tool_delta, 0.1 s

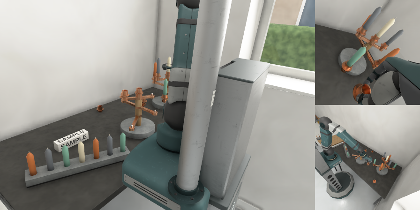R 129 386 1110, 0 100 0, 10 0 100, 12, tips 15 28 124, 15 65 126, 7 45 63. Base. Camera 1342, 3 40 92, 100 -7 0

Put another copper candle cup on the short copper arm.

R541465477501501490488t501511497i502488497m500499501 B500500500
